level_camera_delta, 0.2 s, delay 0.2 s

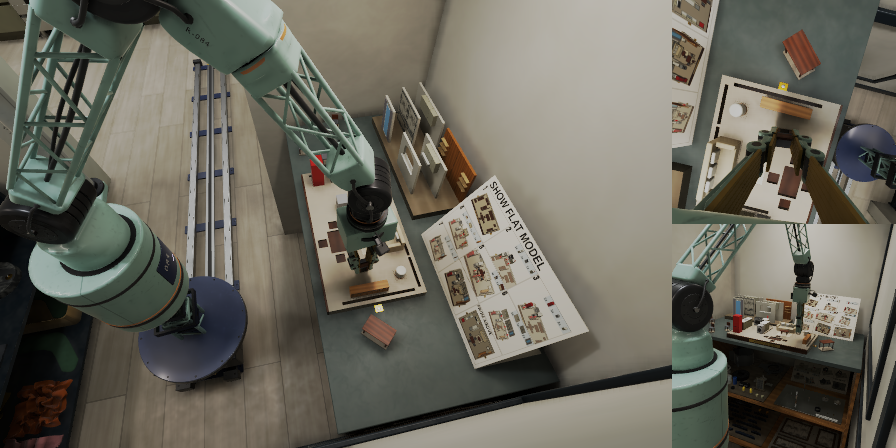R 66 841 404, 2 100 -1, -95 2 -30, 25. Base. Camera 949, -1 84 54, 100 1 0

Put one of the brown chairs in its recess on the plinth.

R447522546501512502490 B500500500
